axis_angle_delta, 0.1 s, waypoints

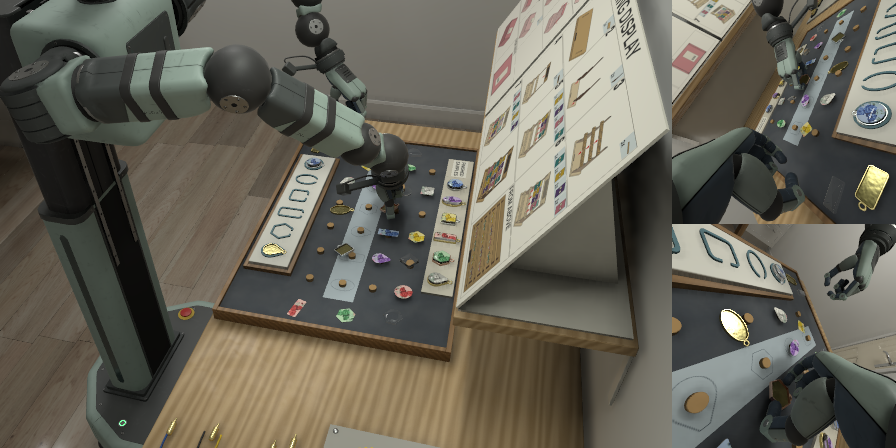R 542 42 23, 18 -4 -98, -26 96 -9, 15, tips 14 20 90, 14 58 92, 5 37 55, -9 34 50. L 409 248 83, 0 1 -100, -92 38 0, 7, tips 15 -25 91, 15 -54 92, 5 -36 63, -8 -34 55. Base. Camera 705 -895 805, -21 73 -65, 97 26 -3

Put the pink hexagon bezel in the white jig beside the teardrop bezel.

right position: 0.1 0.0 0.7; rotation: 0.24 -0.33 -0.91 0.6; gripper: 0.1; thumb: 0.0 0.1 0.0; index: 0.1 -0.5 -0.2; middle: 0.0 0.0 0.0; ring: 0.0 0.0 0.0
left position: 0.1 0.1 0.0; gripper: 0.8; thumb: 0.0 0.1 0.0; index: 0.0 0.0 0.0; middle: 0.0 0.0 0.0; ring: 0.0 0.0 0.0
base: -0.1 0.0 0.0
